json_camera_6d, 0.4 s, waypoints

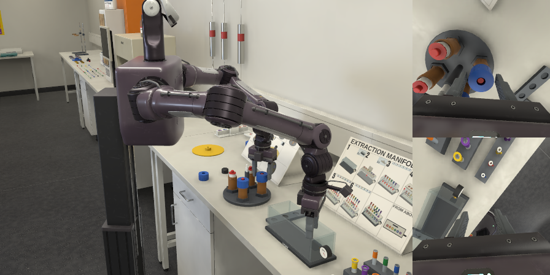R 308 267 1186, 2 95 32, -45 30 -84, 53. L 235 158 1710, 3 95 32, 82 16 -55, 57. Base. Camera 810, -2 -95 -32
{"right": {"position": [0.308, 0.267, 1.186], "rotation": [0.894, 0.127, -0.430, -0.448, 0.295, -0.844], "gripper": 0.053}, "left": {"position": [0.235, 0.158, 1.710], "rotation": [0.573, -0.275, 0.772, 0.819, 0.162, -0.550], "gripper": 0.057}, "base": [0.000, 0.000, 0.000]}

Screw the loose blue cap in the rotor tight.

{"right": {"position": [0.307, 0.267, 1.186], "rotation": [0.888, 0.126, -0.442, -0.459, 0.297, -0.837], "gripper": 0.053}, "left": {"position": [0.235, 0.158, 1.710], "rotation": [-0.285, -0.300, 0.910, 0.958, -0.115, 0.262], "gripper": 0.057}, "base": [0.000, 0.000, 0.000]}
